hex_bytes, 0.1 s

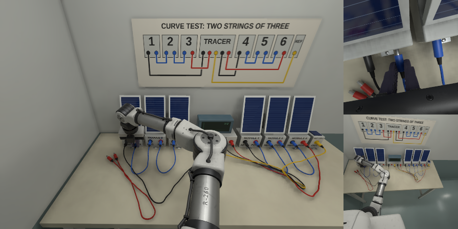R -184 520 594, 0 97 25, 100 0 -1, 14. Base. Head 0 30. Camera 567, 0 50 87, 100 0 0

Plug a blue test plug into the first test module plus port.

81F7FC802800800800FFF800800800800800
